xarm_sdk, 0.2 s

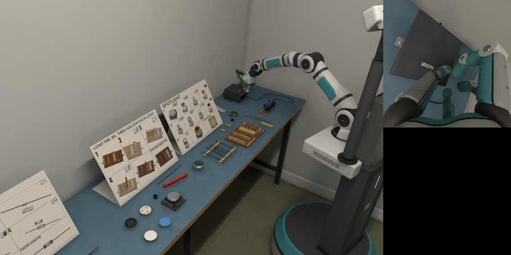R 891 -74 101, 62 -6 -78, -10 -99 0, 21, tips 0 2 146, 25 -9 108, 16 22 108, -16 22 108, -25 -8 108. Base. Camera -589 1540 1105, 66 -52 -53, -61 -79 1
arm.set_servo_cartesian([890.7, -73.6, 100.9, -180.0, -38.7, -5.7])
arm.set_gripper_position(115)
arm.move_thumb(0.0, 1.6, 145.6)
arm.move_index(25.3, -8.5, 107.8)
arm.move_middle(15.6, 22.1, 108.2)
arm.move_ring(-16.1, 22.2, 108.5)
arm.move_little(-25.3, -8.4, 108.2)
base.move(0.0, 0.0, 0.0)

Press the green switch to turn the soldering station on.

arm.set_servo_cartesian([889.5, -75.1, 87.9, -180.0, -38.1, -5.8])
arm.set_gripper_position(110)
arm.move_thumb(0.0, -0.3, 146.7)
arm.move_index(25.4, -8.6, 107.8)
arm.move_middle(15.9, 21.9, 107.9)
arm.move_ring(-16.1, 22.1, 108.6)
arm.move_little(-25.0, -8.4, 108.4)
